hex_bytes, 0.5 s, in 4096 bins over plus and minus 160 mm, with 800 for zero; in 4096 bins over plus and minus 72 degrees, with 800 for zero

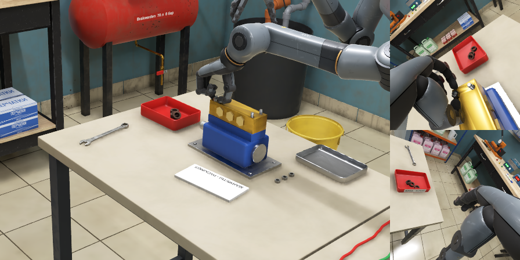R 207 524 1914, 0 100 0, -100 0 3, 96, tips 17 -13 122, 29 106 123, 6 107 125, -18 107 121. L 87 648 1554, 2 100 0, 77 -1 -64, 9, tips 17 -29 108, 25 -63 109, 6 -44 75, -13 -40 66. Base. Camera 787, 2 43 90, 100 -5 0

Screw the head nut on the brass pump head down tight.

80080080080080080000080080080080080080080080080080080080080181B7F38138042BAF967FE7F28017FF842803800800800800800800800800800
